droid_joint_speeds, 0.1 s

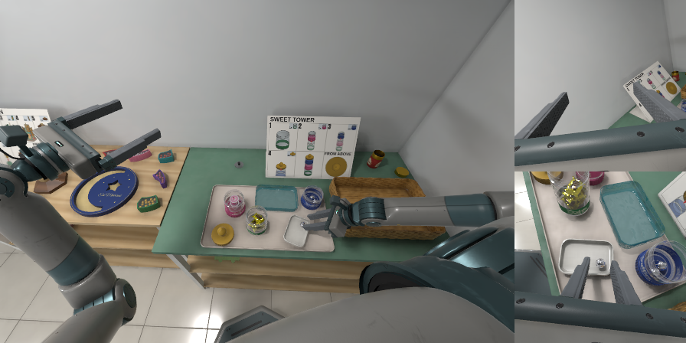R joints -6 77 -44 126 -150 28 24, 393 -348 863, 44 37 -82, 64 -77 0, 40. L joints 30 4 10 127 64 -85 145, 623 103 1296, 59 -80 -7, -79 -56 -24, 128. Torso joints 859. Camera 127 -30 1582, 61 -23 -75, -36 -93 0

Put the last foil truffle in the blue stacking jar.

[0.14, -0.34, -0.11, -0.27, 0.06, 0.07, -0.25, 0.76, 0.00, 0.00, 0.00, 0.00, 0.00, 0.00, 0.00, 0.00, 0.001]
